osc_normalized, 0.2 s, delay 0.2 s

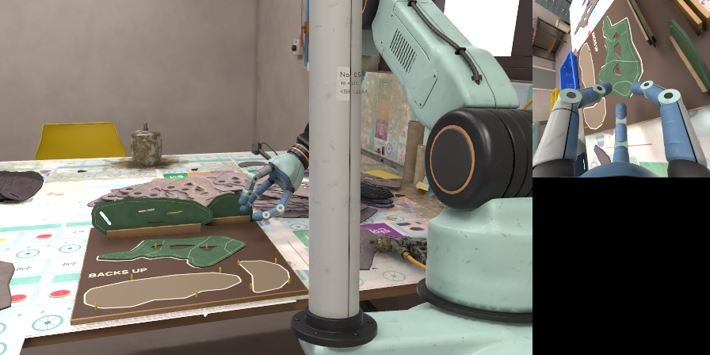R 405 242 79, -36 73 -58, 38 -46 -80, 32, tips 0 -24 147, 21 12 147, -21 12 147. Base. Camera -525 344 394, 96 -14 -26, -14 -99 2

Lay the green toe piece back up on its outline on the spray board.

[0.090, 0.045, 0.054, -0.127, -0.189, 0.243, 0.55, 0.000, 0.000, 0.000, 0.000, 0.000, 0.000, 0.000, 0.000, 0.000, 0.000, 0.000, 0.000]
